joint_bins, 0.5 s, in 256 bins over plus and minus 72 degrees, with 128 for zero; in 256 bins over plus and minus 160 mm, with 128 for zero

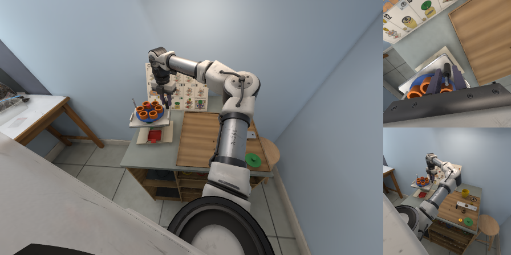R joints -1 108 -95 77 -71 89 72, 693 384 983, 0 0 -100, 9 -100 0, 26. Torso joints 609. Base. Camera 242 33 1399, 61 28 -74, 41 -91 0

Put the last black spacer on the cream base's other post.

128 133 132 124 132 134 126 59 128 128 128 128
